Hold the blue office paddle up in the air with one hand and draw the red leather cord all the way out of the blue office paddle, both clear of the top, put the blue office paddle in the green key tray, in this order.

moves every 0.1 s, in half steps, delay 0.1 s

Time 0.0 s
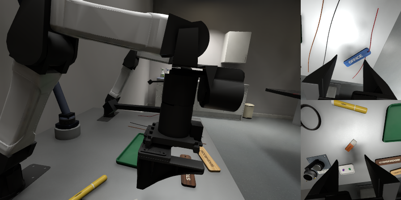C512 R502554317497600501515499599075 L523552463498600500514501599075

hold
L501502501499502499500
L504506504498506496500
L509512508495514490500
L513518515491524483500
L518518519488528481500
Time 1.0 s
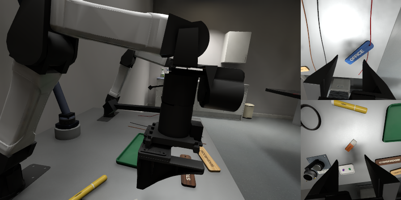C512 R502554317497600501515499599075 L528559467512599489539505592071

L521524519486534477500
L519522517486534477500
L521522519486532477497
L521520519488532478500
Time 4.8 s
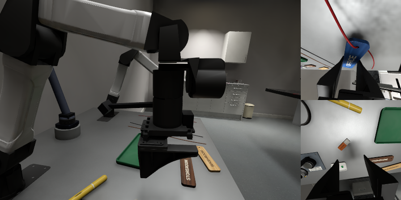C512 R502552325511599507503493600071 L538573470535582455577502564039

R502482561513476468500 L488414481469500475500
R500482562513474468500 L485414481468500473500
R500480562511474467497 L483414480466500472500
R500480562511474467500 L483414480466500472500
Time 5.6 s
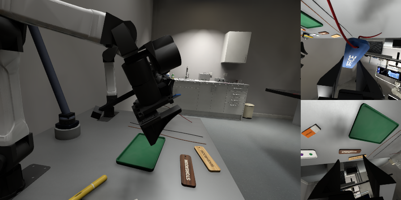C512 R504546348544584531466484592066 L533542463557542429577502563039

R499480561514474467500 L482412481466500472500
R497480562514474467500 L482412478468502473500
R499480564513474468496 L479414473469504475500
R499482564513474468500 L473418465470506476500
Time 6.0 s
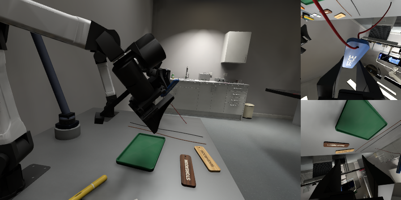C512 R504542359554570546448486584062 L530526460562515423577503563039

R497482562513474468500 L465422452472510477500
R496480561513474468500 L457426431475516480500
R496478561511474467496 L452430416477520484500
R496480561511474467500 L450432412478522486500
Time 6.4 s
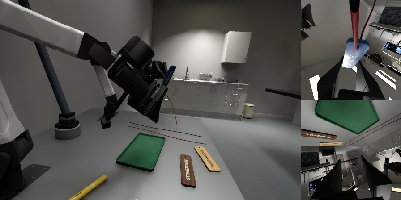C512 R504540370558556558434491575058 L525512453560493420580504560039

R495480563513474468500 L452432413478520486500
R496480561513474468500 L450432412478520486500
R494480560513474468497 L452432413478520486500
R494482560513476468500 L457438423480518487500
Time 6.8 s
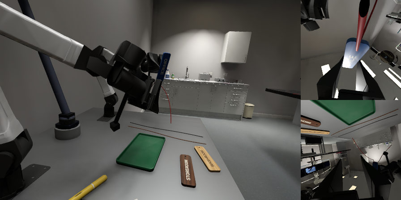C512 R504536383557537573421502561054 L515498433545474414589504545039

R494488557511476473500 L463444437482514487500
R495496544507480480500 L471450455487510488500
R494502530504486487500 L480458468490506491500
L489470485493502493500
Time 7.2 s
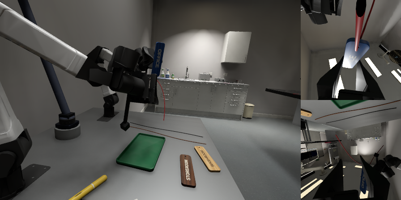C512 R504531393552520583414514550051 L508490420533463413594503535039

R495508509500496497500
hold
hold
R497508503
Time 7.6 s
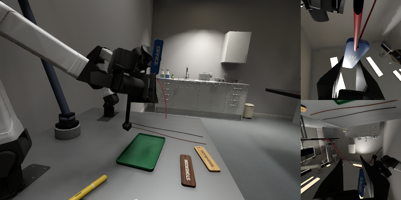C512 R504531395550517585414516548051 L507488419532461413594503533039

hold
hold
hold
hold
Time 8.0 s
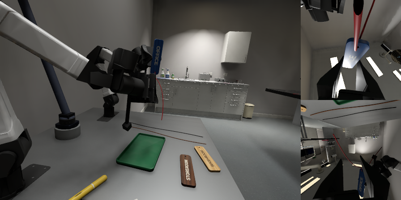C512 R504531395550517585414516548051 L507488419532461413594503533039

hold
hold
hold
hold
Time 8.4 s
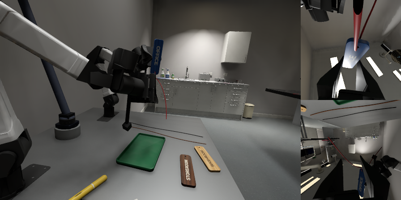C512 R504531395550517585414516548051 L507488419532461413594503533039

hold
hold
hold
hold
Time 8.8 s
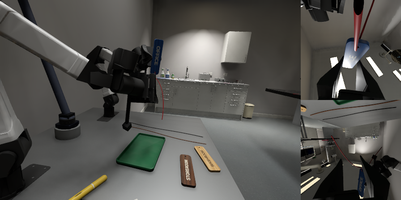C512 R504531395550517585414516548051 L507488419532461413594503533039

hold
hold
hold
hold
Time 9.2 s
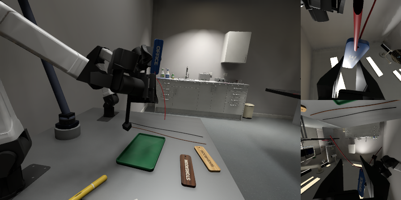C512 R504531395550517585414516548051 L507488419532461413594503533039

hold
hold
hold
hold
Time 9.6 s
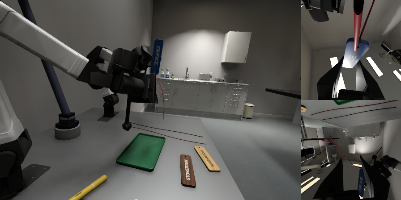C512 R504531395550517585414516548051 L507488419532461413594503533039

hold
hold
hold
hold
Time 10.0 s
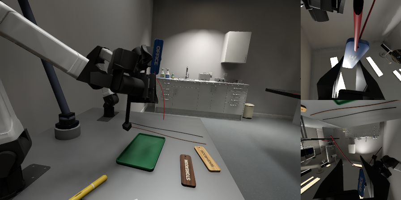C512 R504531395550517585414516548051 L507488419532461413594503533039

hold
hold
hold
hold
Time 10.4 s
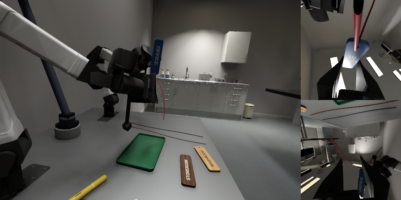C512 R504531395550517585414516548051 L507488419532461413594503533039

hold
hold
hold
hold
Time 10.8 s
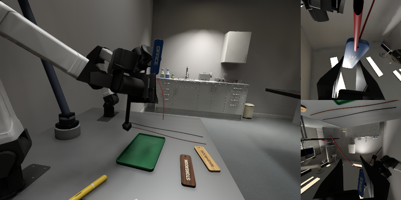C512 R504531395550517585414516548051 L507488419532461413594503533039

R512500508497496497496
R525492514494496492490
R542478525491494486500
R555468531491496481495
R554474541492496485500
